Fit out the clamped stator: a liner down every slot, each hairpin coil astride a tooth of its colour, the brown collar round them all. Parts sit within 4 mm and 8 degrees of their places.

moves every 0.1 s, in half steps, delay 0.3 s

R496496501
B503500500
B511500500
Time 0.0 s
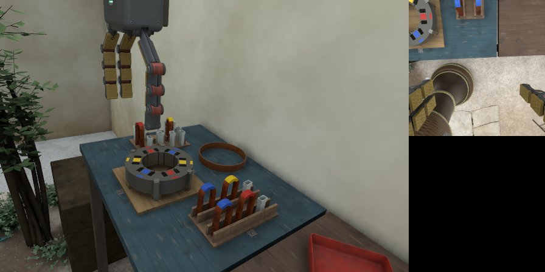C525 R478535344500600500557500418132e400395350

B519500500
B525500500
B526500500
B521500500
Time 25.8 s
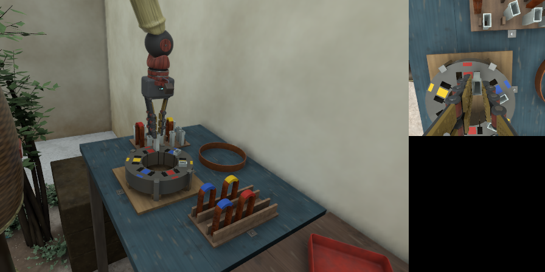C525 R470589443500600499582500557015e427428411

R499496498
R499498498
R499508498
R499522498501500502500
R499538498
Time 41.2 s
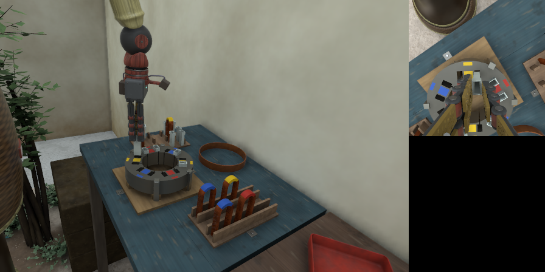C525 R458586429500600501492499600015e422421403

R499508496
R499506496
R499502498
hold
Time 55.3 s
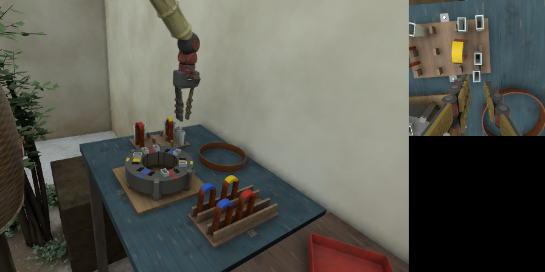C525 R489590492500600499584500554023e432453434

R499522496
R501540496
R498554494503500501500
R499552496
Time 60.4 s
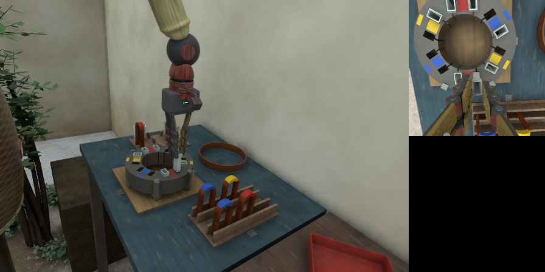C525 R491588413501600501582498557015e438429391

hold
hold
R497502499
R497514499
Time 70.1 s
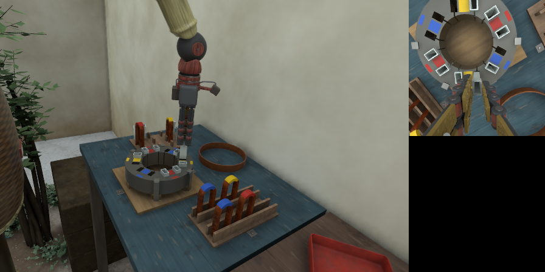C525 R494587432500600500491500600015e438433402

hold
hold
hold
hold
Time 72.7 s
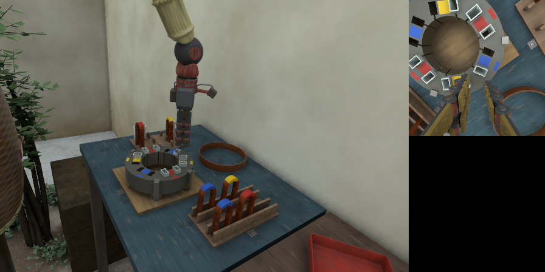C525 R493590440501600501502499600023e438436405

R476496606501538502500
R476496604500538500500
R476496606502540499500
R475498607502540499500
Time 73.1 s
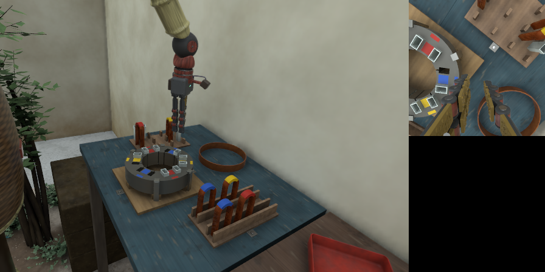C525 R488589463501600500529500596023e433439417

R476496606502538499500
R476496606503538501500
R476496606503538501500
R479498601502536499500
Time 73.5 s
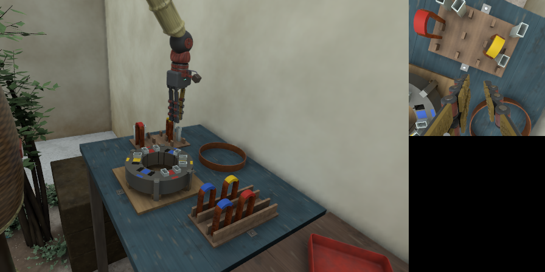C525 R482589487501600499555500583023e429445430

R481500590502532499500
R484502567502526499500
R490502538502516499500
R495500515
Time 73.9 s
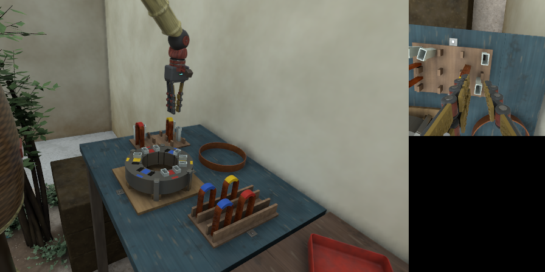C525 R478589510500600499576500565023e425455441

R500496500503502501500
R499496496
hold
hold
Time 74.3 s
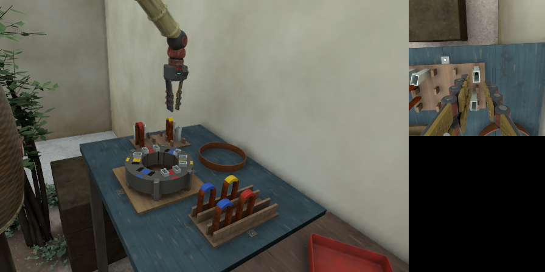C525 R476590518501600500582500557023e423462446

R499500496
R499506496
R500522494
R500540494
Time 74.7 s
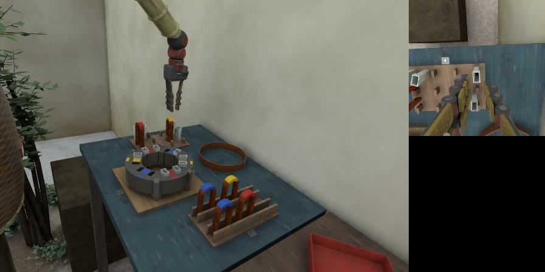C525 R476590518500600500582500557023e423462446

R498554494
R499554496
R499542496499500498487
R499522498
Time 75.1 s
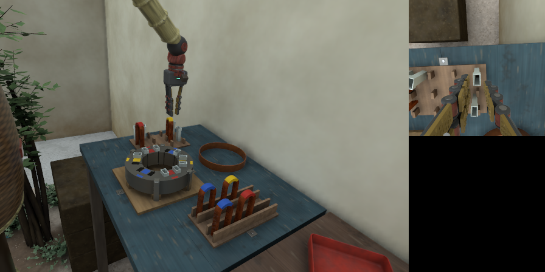C525 R476597518500600500582500557023e424466447

R497508497502500499500
R499500496
hold
hold
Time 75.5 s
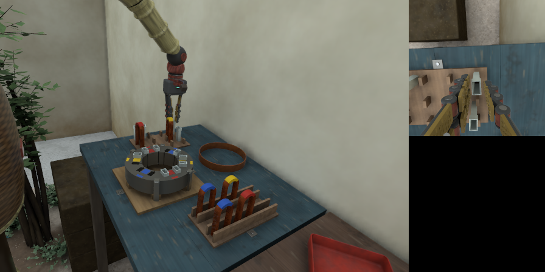C525 R476606518500600499582500557023e425474448

R499498496
hold
R499496496500500500495
R499496496500500500504
hold
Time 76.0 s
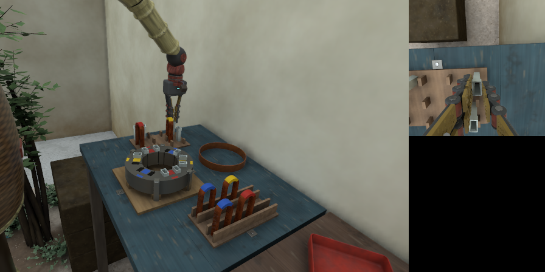C525 R476606518500600500582500557015e425474448

hold
R499492496
R499480496
R499456498
R499424498
R498400494
R498390484498502501500
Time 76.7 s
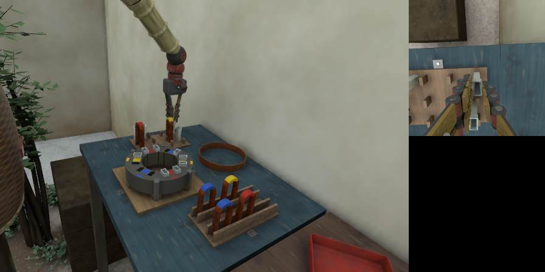C525 R476604518500600500582500557015e425473448

R498398465498508501500
R498416441498516501500
R497440416499522503500
R498464399501526502500
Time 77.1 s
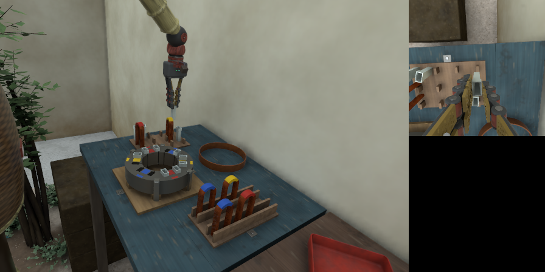C525 R476584516501600500583499556015e423458445

R497484391498528501500
R496494389498530501500
R497498391498530501500
R497498391498530501500
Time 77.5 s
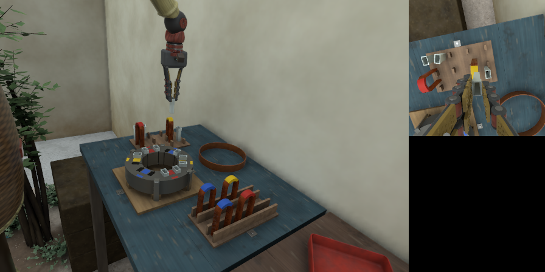C525 R475574498501600501591499541015e422440435

R497496391498528501500
R497496391498528501500
R496496389498530501500
R497496391498530501500
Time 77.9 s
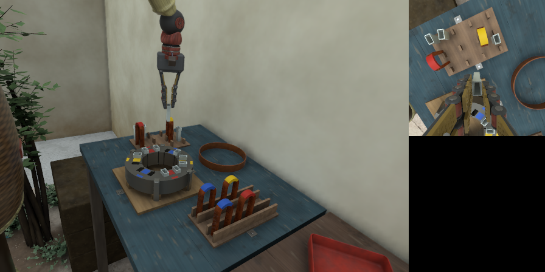C525 R475574475500600500598500520015e422430423

R495496391498528501500
R495496391498528501500
R495498391498530501500
R497498391500530500500
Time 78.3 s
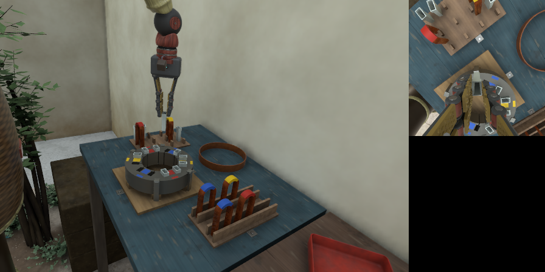C525 R475574455500600500600500502015e423423412

R498506393500528500500
R498518394497528499500
R497536403497526499500
R498550418498522501500
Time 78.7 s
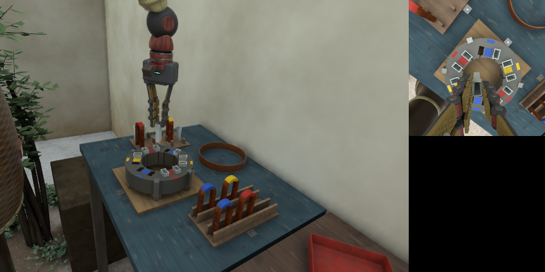C525 R474574429500600501597500477015e423417400

R497550437498516501500
R497532463497510499500
R498514482
hold
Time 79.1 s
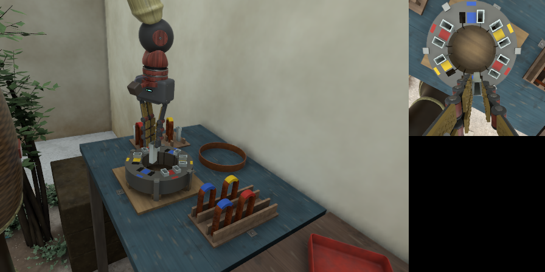C525 R474583410499600500592501460015e428419391

R497498499
hold
hold
R498498501
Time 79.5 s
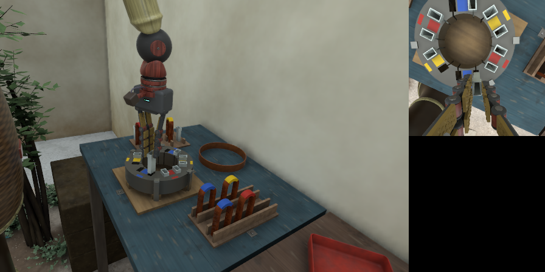C525 R474586406500600499591500458015e431422389

R496502501
R496504501
R498506501
R499506498
R497508499
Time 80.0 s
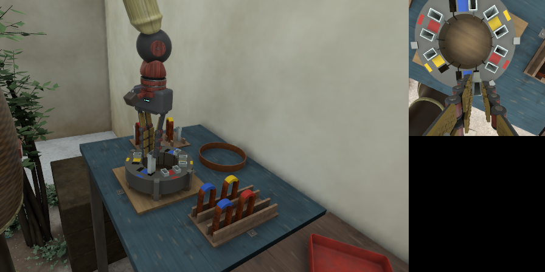C525 R473587407500600499591500458015e431423389

R497506499
hold
hold
hold
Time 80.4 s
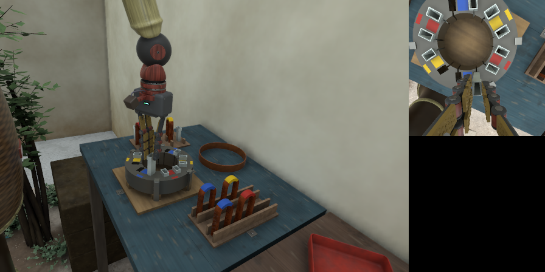C525 R473589407500600499591500458015e432424390

R497502499
R497514499502502499500
R497530499
R499544498
R499546498500500500510
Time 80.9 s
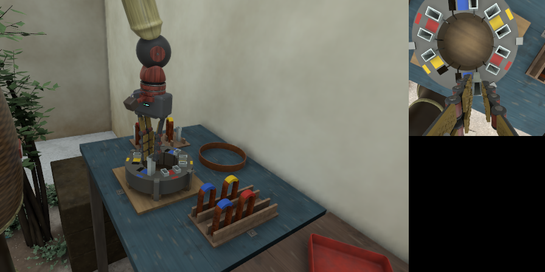C525 R473590407500600499591500458015e432425390

R497538499500500500508
R497522499
hold
hold
